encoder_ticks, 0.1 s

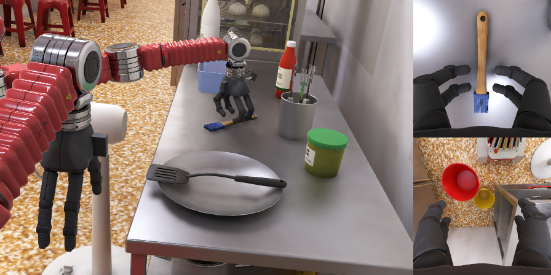R joints 126 46 -66 116 117 -115 -12, 448 -200 901, 0 0 -100, 0 100 0, 126, tips 18 -74 147, 18 74 147, -18 74 147, -18 -74 147. L joints 119 42 -88 28 -97 94 -64, 713 586 758, 8 7 -99, 66 -75 0, 38, tips 18 27 130, 18 -27 131, -18 -27 131, -18 27 131. Torso joints 142. Camera 650 -810 1331, -1 91 -42, 99 5 9
3479,2574,1298,3370,3381,737,1916,126,18,-74,147,18,74,147,-18,74,147,-18,-74,147,3399,2531,1050,2365,949,3113,1320,38,18,27,130,18,-27,131,-18,-27,131,-18,27,131,142

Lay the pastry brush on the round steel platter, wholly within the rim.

3479,2574,1297,3369,3381,737,1916,126,18,-74,147,18,74,147,-18,74,147,-18,-74,147,3395,2535,1051,2372,949,3110,1324,37,18,25,130,18,-25,131,-18,-25,131,-18,25,131,142
